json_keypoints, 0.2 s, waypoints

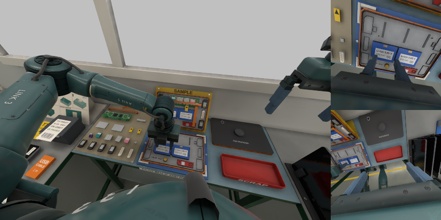R 386 -255 1058, 0 0 -100, 0 -100 0, 110. L 371 78 811, 0 0 -100, 1 -100 0, 47. Base. Head 12 43. Camera 110 17 1267, 71 15 -69, 21 -98 0
{"right": {"points": [386.3, -255.3, 1178.4, 386.4, -190.1, 1058.5, 386.4, -320.1, 1058.4]}, "left": {"points": [371.1, 77.7, 930.7, 371.7, 44.0, 810.7, 371.2, 111.4, 810.7]}, "base": [0.0, 0.0, 0.000], "head": [0.209, 0.758]}

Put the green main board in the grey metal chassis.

{"right": {"points": [386.3, -255.3, 1178.4, 386.4, -190.3, 1058.4, 386.4, -320.3, 1058.3]}, "left": {"points": [397.5, 131.6, 930.7, 398.0, 98.2, 810.5, 397.4, 166.3, 810.9]}, "base": [-0.1, 0.0, 0.000]}
